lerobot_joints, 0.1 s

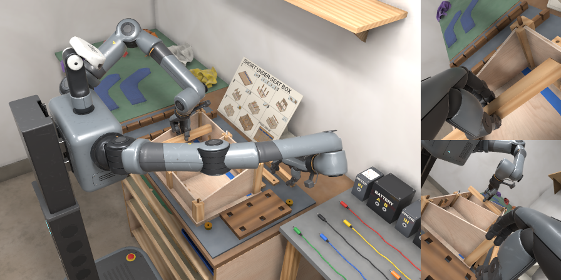R joints 87 70 -93 33 162 -115 -107, 546 -448 240, -5 31 -95, -17 93 31, 46, tips 17 16 123, 26 78 125, 6 78 125, -13 40 66. L joints 122 37 -112 101 -64 82 -18, 424 7 156, 1 -23 -97, 0 -97 23, 13, tips 17 -33 123, 25 -62 125, 6 -62 125, -14 -42 57. Torso joints 648. Base. Camera -204 -1165 1196, 42 66 -62, 84 -54 1
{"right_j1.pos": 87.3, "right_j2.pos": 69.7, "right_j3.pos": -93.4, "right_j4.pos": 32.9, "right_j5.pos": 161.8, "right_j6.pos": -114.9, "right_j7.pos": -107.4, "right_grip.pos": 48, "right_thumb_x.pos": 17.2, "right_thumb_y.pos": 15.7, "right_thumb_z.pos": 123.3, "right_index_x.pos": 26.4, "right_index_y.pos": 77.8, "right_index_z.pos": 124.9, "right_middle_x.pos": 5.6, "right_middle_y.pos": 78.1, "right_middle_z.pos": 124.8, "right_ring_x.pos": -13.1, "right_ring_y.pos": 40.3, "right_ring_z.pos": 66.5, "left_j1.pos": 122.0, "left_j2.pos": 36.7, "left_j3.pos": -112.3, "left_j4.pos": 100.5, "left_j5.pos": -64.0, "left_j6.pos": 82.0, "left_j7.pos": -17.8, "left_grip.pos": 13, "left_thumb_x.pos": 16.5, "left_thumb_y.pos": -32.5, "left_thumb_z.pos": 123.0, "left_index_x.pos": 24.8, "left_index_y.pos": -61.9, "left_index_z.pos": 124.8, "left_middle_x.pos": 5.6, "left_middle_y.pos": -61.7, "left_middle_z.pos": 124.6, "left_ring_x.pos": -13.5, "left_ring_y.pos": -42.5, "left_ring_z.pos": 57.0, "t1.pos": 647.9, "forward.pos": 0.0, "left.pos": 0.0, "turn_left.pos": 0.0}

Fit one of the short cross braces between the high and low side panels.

{"right_j1.pos": 87.3, "right_j2.pos": 69.6, "right_j3.pos": -93.3, "right_j4.pos": 32.7, "right_j5.pos": 161.8, "right_j6.pos": -115.1, "right_j7.pos": -107.4, "right_grip.pos": 48, "right_thumb_x.pos": 17.1, "right_thumb_y.pos": 15.9, "right_thumb_z.pos": 123.3, "right_index_x.pos": 26.6, "right_index_y.pos": 77.8, "right_index_z.pos": 124.9, "right_middle_x.pos": 5.6, "right_middle_y.pos": 77.6, "right_middle_z.pos": 124.8, "right_ring_x.pos": -13.2, "right_ring_y.pos": 40.3, "right_ring_z.pos": 66.6, "left_j1.pos": 121.4, "left_j2.pos": 36.2, "left_j3.pos": -112.5, "left_j4.pos": 100.4, "left_j5.pos": -64.4, "left_j6.pos": 81.4, "left_j7.pos": -17.6, "left_grip.pos": 1, "left_thumb_x.pos": 20.8, "left_thumb_y.pos": -64.2, "left_thumb_z.pos": 108.8, "left_index_x.pos": 23.8, "left_index_y.pos": -45.2, "left_index_z.pos": 118.3, "left_middle_x.pos": 5.6, "left_middle_y.pos": -45.7, "left_middle_z.pos": 116.8, "left_ring_x.pos": -13.3, "left_ring_y.pos": -42.1, "left_ring_z.pos": 57.2, "t1.pos": 647.9, "forward.pos": 0.0, "left.pos": 0.0, "turn_left.pos": 0.0}
